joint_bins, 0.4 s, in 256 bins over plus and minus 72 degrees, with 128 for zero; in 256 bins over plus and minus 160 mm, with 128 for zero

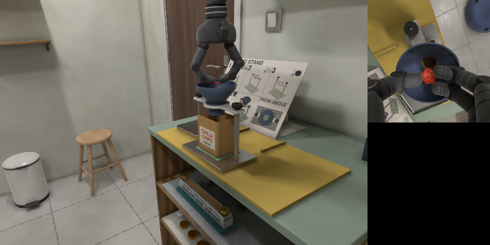R joints 119 39 -124 99 -72 20 18, 803 -296 246, 0 1 -100, -61 79 1, 16, tips 0 -22 159, 15 17 160, -15 16 160. Torso joints 724. Base. Camera 138 -618 386, 78 53 -34, 54 -84 -5

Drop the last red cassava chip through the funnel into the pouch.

128 128 128 128 128 128 128 2 128 128 128 128 128 128 128 128 128 128 128 128 128
